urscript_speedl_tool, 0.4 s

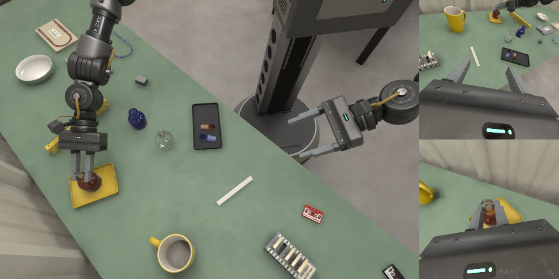R -353 628 210, -8 50 -86, -100 0 10, 23. L 203 531 271, -86 50 -12, -14 0 99, 80. Camera 707, -2 89 45, 100 2 0

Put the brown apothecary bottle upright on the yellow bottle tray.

speedl(in_tool([-0.012, 0.001, 0.009, 0.00, -0.01, 0.01]), a=5) # right
rq_move(255) # right
speedl(in_tool([0.000, 0.000, 0.000, 0.00, 0.00, 0.00]), a=5) # left
rq_move(69) # left
